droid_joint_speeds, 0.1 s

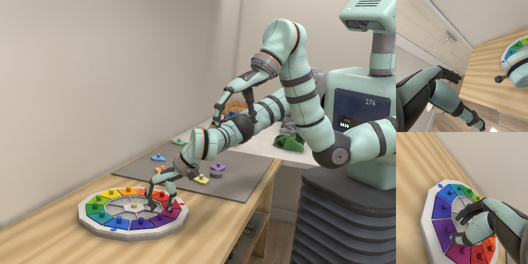R joints 67 16 -39 58 49 -114 120, 652 -128 61, 0 1 -100, 71 -71 -1, 25, tips 12 21 105, 21 58 106, 5 59 105. L joints 78 -10 10 89 54 -162 81, 575 54 326, 0 0 -100, -100 0 0, 81, tips 13 10 103, 18 -89 104, 3 -89 105. Torso joints 235. Base. Camera 1074 733 504, -50 -83 -24, -87 50 8

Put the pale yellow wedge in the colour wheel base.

[-0.36, 0.89, -0.10, 1.21, 0.52, 0.11, -0.65, 0.68, 0.000, 0.000, 0.000, 0.000, 0.000, 0.000, 0.000, 0.000, 0.000, 0.04, -0.02, 0.03, 0.00, 0.00, -0.04, 0.01, 0.00, 0.000, 0.000, 0.000, 0.000, 0.000, 0.000, 0.000, 0.000, 0.000, -0.008, 0.000, 0.000, 0.00]
